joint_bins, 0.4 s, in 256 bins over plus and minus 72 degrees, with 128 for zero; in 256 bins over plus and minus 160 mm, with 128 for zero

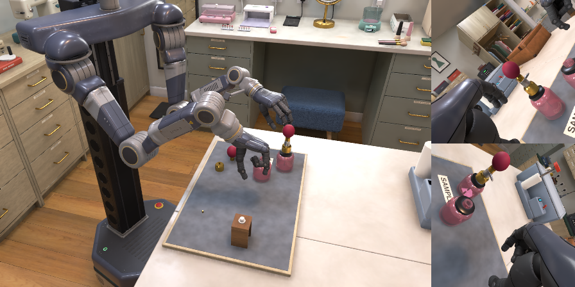R joints -5 54 -8 71 21 -87 -42, 644 -69 131, 22 -16 -96, 59 81 0, 27, tips 15 19 125, 15 79 125, 6 44 74, -10 41 66, -21 40 59. L joints -23 19 38 111 19 -61 -38, 574 211 125, 57 1 -82, -79 27 -54, 60, tips 15 -9 125, 24 -84 126, 6 -84 125, -10 -40 66, -21 -39 60. Torso joints 578. Base. Camera 1031 -755 767, -50 66 -56, 80 60 -1

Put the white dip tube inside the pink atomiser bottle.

146 126 129 129 138 135 89 49 128 129 128 128 124 128 128 128 128 128 127 128 128 128 128 128 128 128 128 128 128 128 159 128 128 128 128 128 128 128 128 128 128 128 128 128 128 128 128 128 128 128
